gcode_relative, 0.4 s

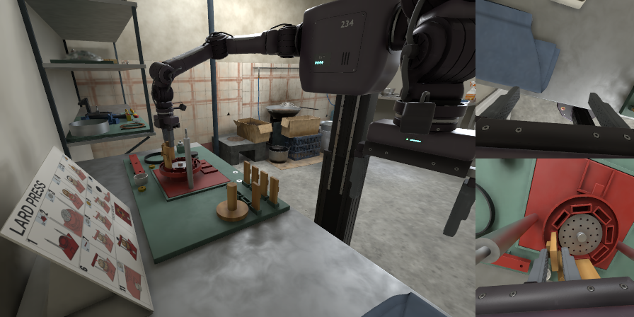R 505 -487 170, -1 0 -100, -22 98 0, 21. L 505 330 265, 0 0 -100, 0 -100 0, 110. Base. Camera 869 387 451, -61 -71 -36, -76 65 0

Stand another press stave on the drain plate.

T1 G91 G1 X-0.1 Y-0.3 Z2.6 A-0.3 B-0.2 C0.0 S23.7
T2 G91 G1 X0.3 Y-0.3 Z0.0
